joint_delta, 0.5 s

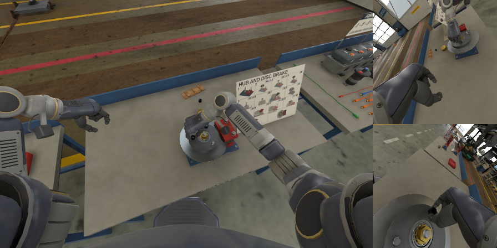R joints 31 40 -67 80 72 -82 -69, 425 -30 140, 0 1 -100, -25 97 1, 5, tips 15 32 124, 16 60 125, 7 45 63, -10 43 56, -22 41 51. L joints 84 48 -58 113 78 -99 -32, 381 308 311, 0 0 -100, -70 71 0, 16, tips 15 -25 124, 15 -69 125, 6 -43 74, -10 -40 66, -22 -39 59. Torso joints 729. Base. Head 0 57. Camera 103 1 756, 54 0 -84, 0 -100 0

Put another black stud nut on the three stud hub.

R498501501498500501500503t500498500i500503500m500500500r500500500l501499500 L499500500499500500500499t500500500i500500500m500500500r500500499l500500500 B500500500
